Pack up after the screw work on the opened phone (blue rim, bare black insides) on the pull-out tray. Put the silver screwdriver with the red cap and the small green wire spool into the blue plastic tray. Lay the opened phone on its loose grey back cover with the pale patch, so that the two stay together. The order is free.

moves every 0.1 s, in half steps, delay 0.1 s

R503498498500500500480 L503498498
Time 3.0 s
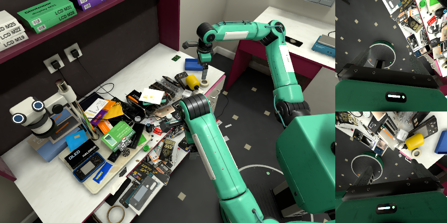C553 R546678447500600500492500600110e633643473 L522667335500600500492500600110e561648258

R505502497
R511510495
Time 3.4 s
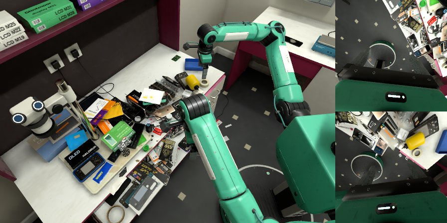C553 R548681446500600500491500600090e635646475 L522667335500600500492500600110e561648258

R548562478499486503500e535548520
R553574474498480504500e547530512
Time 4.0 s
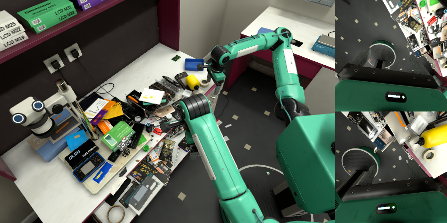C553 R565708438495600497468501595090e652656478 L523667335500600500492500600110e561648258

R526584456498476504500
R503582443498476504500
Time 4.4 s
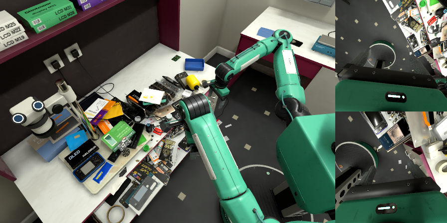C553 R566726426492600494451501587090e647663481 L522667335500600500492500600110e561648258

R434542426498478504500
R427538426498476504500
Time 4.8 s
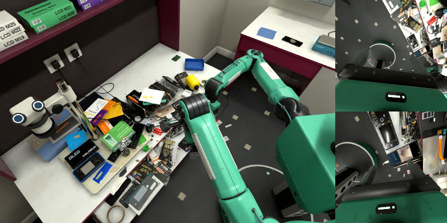C553 R550735410491599490436502577090e620698479 L522667336500600500492500600110e561648258

R433542432499478506500
R437552439499478506500
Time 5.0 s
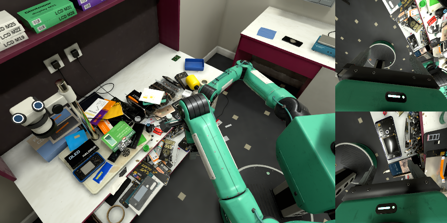C553 R542740403490599488430501571090e610710474 L522667335500600500492500600110e561648258

R452560453499482506500
R470566470498490504500
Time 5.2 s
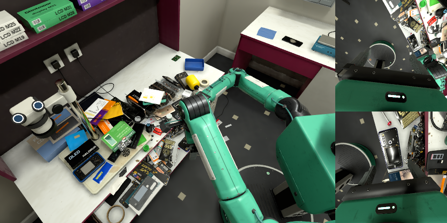C553 R536747397490599487425501566090e604717469 L522667335500600500492500600110e561648258

R487556485499496503500
R498538494
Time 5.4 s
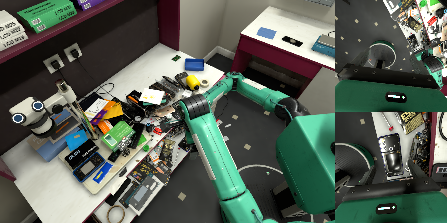C553 R534754395489599487423501564090e603720468 L522667335500600500492500600110e561648258

R502518499
R503506501
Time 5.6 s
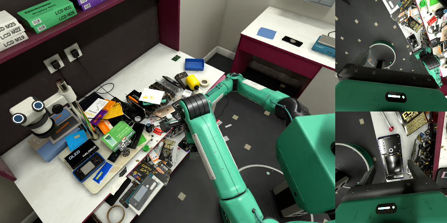C553 R534756395489598487423500564090e604720468 L522667335500600500492500600110e561648258

hold
hold
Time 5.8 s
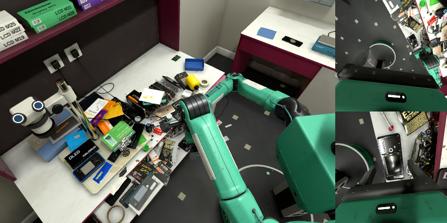C553 R534756395489598487423500564090e604720468 L522667335500600500492500600110e561648258

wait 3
R501496497
R501494497
R503496498
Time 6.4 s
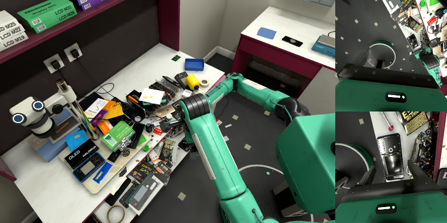C553 R534756395489598487423500564090e604720468 L522667335500600500492500600110e561648258

hold
R502498499
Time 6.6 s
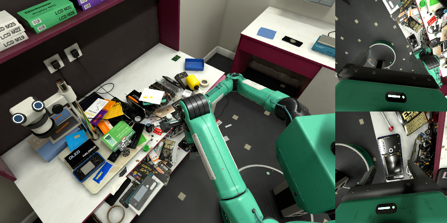C553 R534756395489598487423500564090e604720468 L522667335500600500492500600110e561648258

R502500499
R502506499
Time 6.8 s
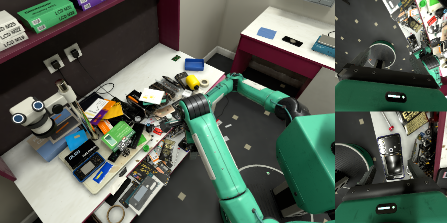C553 R534756395489598487423500564090e604720468 L522667335500600500492500600110e561648258

R502516499
R503530498
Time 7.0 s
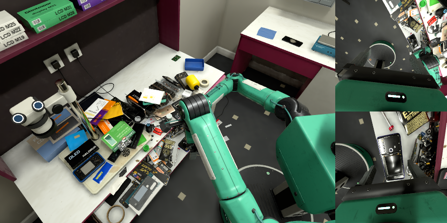C553 R534758395489598487423500564090e604721468 L522667335500600500492500600110e561648258

R503544498
R503544501
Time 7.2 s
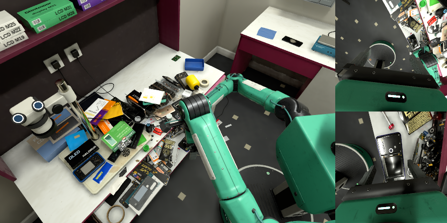C553 R535763395489598487424500564090e606722467 L522667335500600500492500600110e561648258

R503536501
R502526499
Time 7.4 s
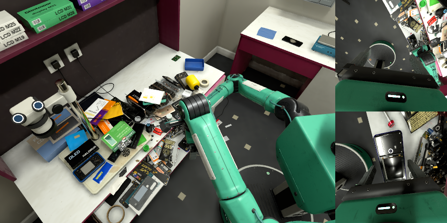C553 R535768395489598487423500564090e607723467 L522667335500600500492500600110e561648258

R502516499
R502508499
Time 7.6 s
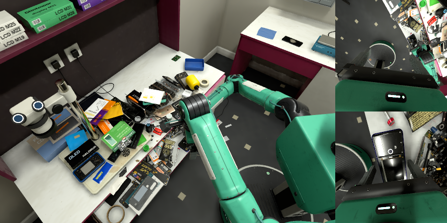C553 R535770395489598487423500564090e607724467 L522667335500600500492500600110e561648258

hold
hold
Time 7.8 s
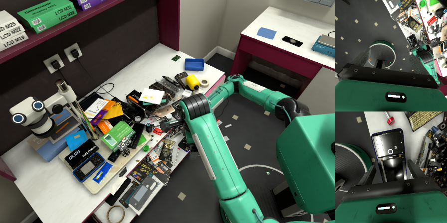C553 R535770395488598487423500564090e607724467 L522667335500600500492500600110e561648258

R502500499500500500460
R502500499500500500460
R502500499499500498460
hold
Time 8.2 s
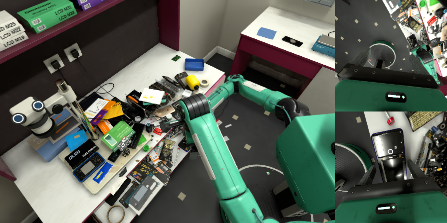C553 R535770395488598487423499564090e607724467 L522667335500600500492500600110e561648258

hold
hold
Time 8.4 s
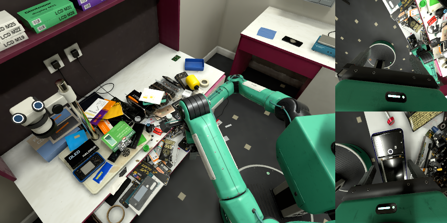C553 R534770395489598487423500564080e607724467 L522667335500600500492500600110e561648258

R503502498501500502460
R503502498500500500490
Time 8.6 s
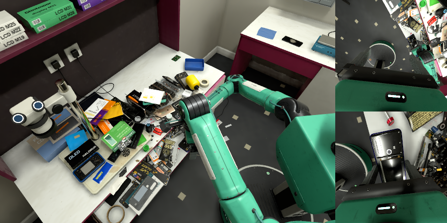C553 R534770395489598487423500564075e607724467 L522667335500600500492500600110e561648258

R503502498500502500490
R502502499500502500490
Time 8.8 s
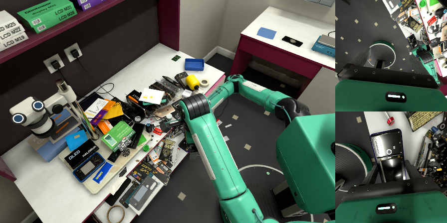C553 R535770395489598487423500564075e607724467 L522667335500600500492500600110e561648258

R502502499500500500500
hold
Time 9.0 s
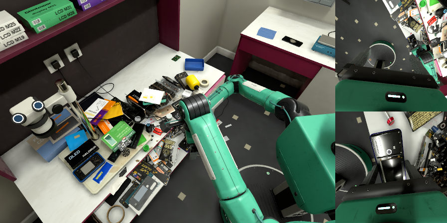C553 R535770395489598487424500565075e607724467 L522667335500600500492500600110e561648258

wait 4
R502492499
R501480497
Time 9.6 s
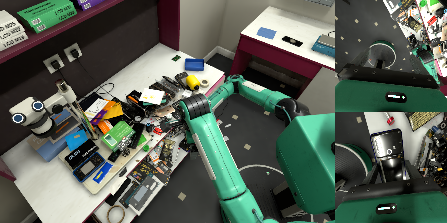C553 R535769395489598487424500565075e607724467 L522667335500600500492500600110e561648258

R498460494
R492444488
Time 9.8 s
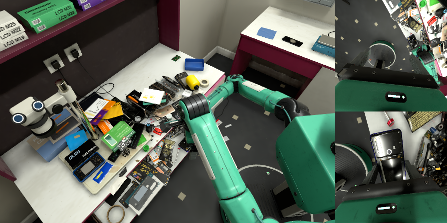C553 R534766395489598487424500565075e606723467 L522667335500600500492500600110e561648258

R478428471
R464422454
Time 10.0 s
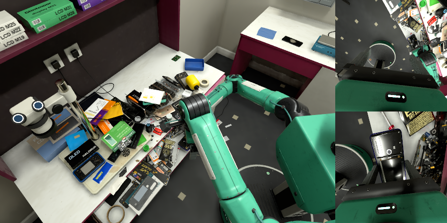C553 R532759392489598487424500565075e601723465 L522667335500600500492500600110e561648258

R451432441503498501500
R444446434504498499500
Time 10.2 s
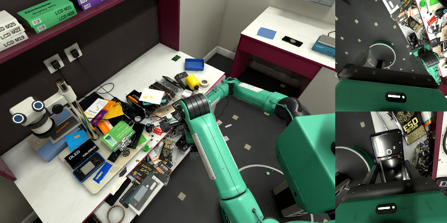C553 R527751386489599487423500564075e592725459 L522667335500600500492500600110e561648258

R439458428503498501500e408492432
R439468423503498501500e415478434
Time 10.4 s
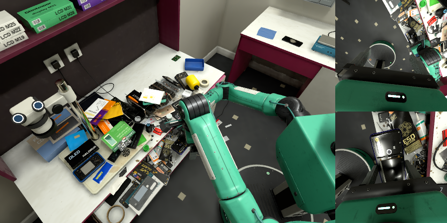C553 R520747378490599489423499564075e582725451 L522667335500600500492500600110e561648258

R438478419503498501500e419470434
R439484416504498502500e424468430
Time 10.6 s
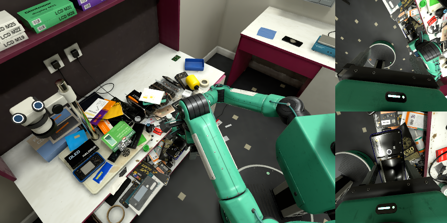C553 R513745369490599490422499563075e573721443 L522667335500600500492500600110e561647258

R440486418504498502500e432478423
R440484418501498502500
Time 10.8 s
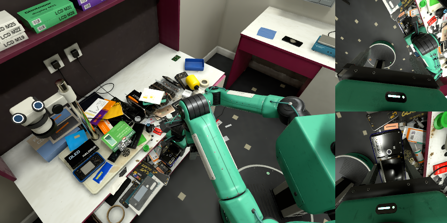C553 R506743360490599492422497562075e565718435 L522667335500600500492500600110e561648258

R436486420501496502500
R435488421504496502500
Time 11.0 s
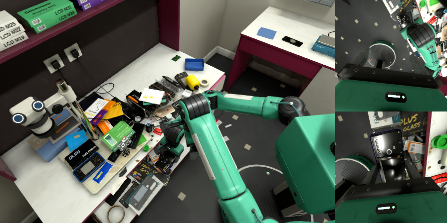C553 R499742351490599492421497561075e559717425 L522667335500600500492500600110e561648259

R435490421
R435490421501498502500
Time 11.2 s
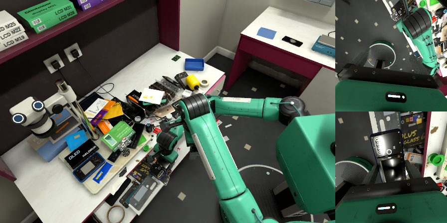C553 R491741343490599493421496561075e553714415 L522667335500600500492500600110e561648259

R435494421503498501500
R437500420504498502500
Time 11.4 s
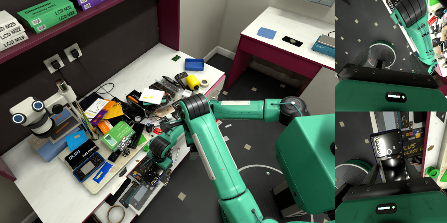C553 R484741334491599494420496560075e549711403 L522667335500600500492500600110e561648259

R439512423
R443522430502498503500
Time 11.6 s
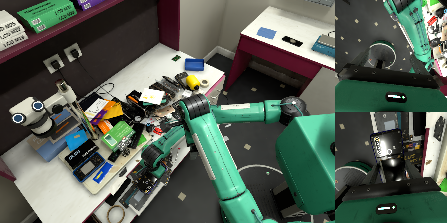C553 R477742325491599496420495559075e547708392 L522667335500600500492500600110e561648259

R454538446
R468548463
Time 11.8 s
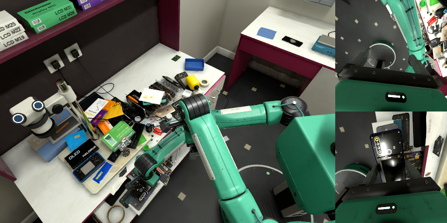C553 R471746319490599497419494558075e546706382 L522667335500600500492500600110e561648259

R483540482
R496526493
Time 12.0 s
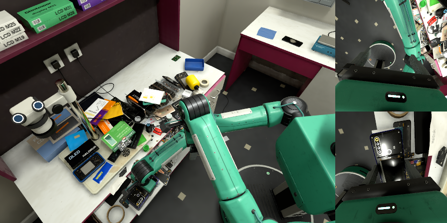C553 R469751316490599496419494559075e546707378 L522667335500600500492500600110e561648259

R502514499500500500500
hold
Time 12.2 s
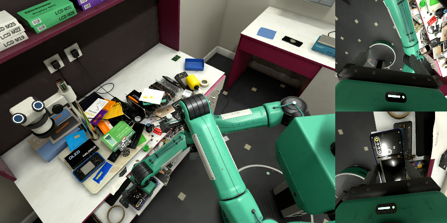C553 R469753316490599496419494559075e546708377 L522667335500600500492500600110e561648259

hold
hold
hold
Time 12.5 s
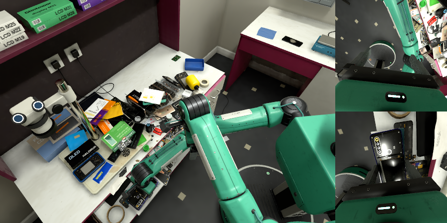C553 R469753316490599496419494558075e546708377 L522667335500600500492500600110e561648259

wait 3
R504508502
R504520502
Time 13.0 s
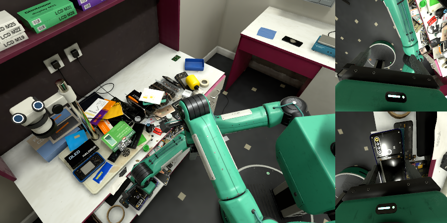C553 R469753316490599496419494558075e546708377 L522667335500600500492500600110e561648259

R502532503
R502536503
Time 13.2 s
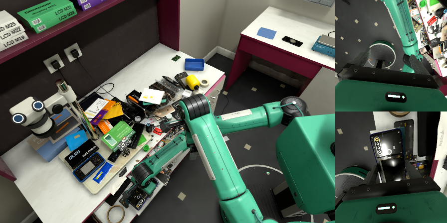C553 R469756316490599496419494559075e547710377 L522667335500600500492500600110e561648259

R503530501
R503518498
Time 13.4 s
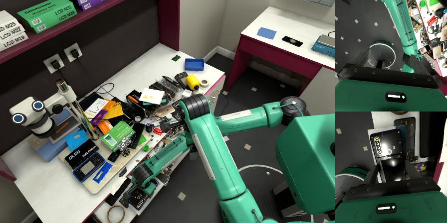C553 R469761317490599497419494559075e547712377 L522667335500600500492500600110e561648259

R503506498
R503504501500500500515
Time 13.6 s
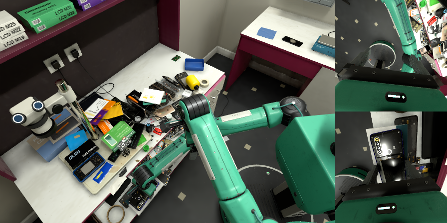C553 R469762316489599496419493559075e548713377 L522667335500600500492500600110e561648259

hold
hold
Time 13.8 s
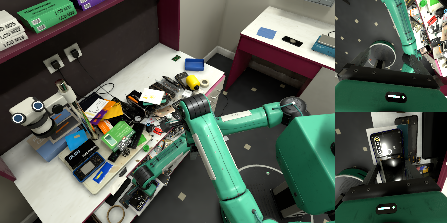C553 R469763317489599496419494559090e548713377 L523667335500600500492500600110e561648259

R503498501
hold
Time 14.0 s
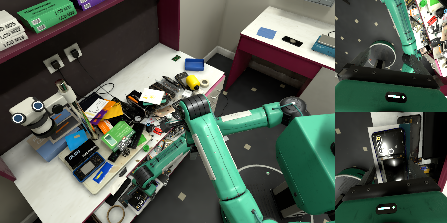C553 R469763317490599496419494559090e548713377 L522667335500600500492500600110e561648259

hold
hold
R502486499e497486495
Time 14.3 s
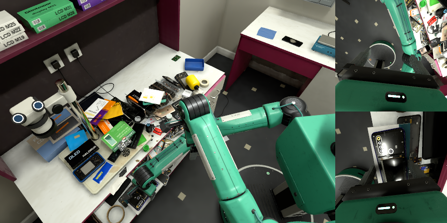C553 R469763317490599496419494559090e548713377 L522667335500600500492500600110e561648259

R503472501
R507450507
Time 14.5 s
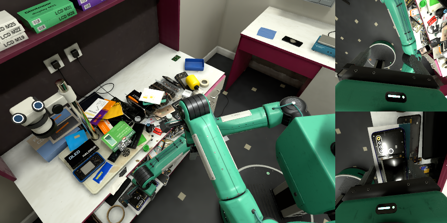C553 R469761316490599496419494559090e547711378 L522667335500600500492500600110e561647259

R517434518
R533428535502496499500
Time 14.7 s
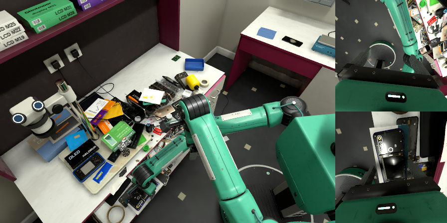C553 R470755318489599496419494558090e547709381 L522667335500600500492500600110e561648259

R551436555502490496460
R563456569501486494460
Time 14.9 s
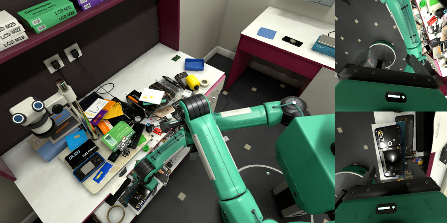C553 R474748322490599497418493557090e547709390 L522667335500600500492500600110e561648259

R570476576501484494460
R572492579503482493466e523516595
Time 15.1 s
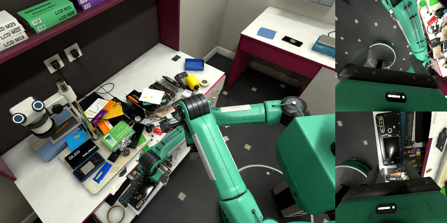C553 R481744330492600497415495552051e549711401 L522667335500600500492500600110e561648259

R573500581503482493500e527510595
R573506581504484492500e533496599
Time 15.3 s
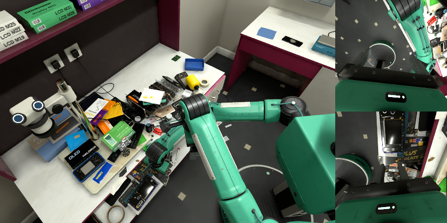C553 R489743339494600497411496546026e552712412 L522667335500600500492500600110e561648259

R572512582504484492500e536496594
R575520582503482493500e544506591
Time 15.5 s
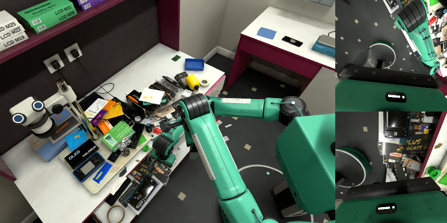C553 R497744348496600498409497540026e556711423 L522667335500600500492500600110e561647258

R574528578503484493500
R563536566503488493500
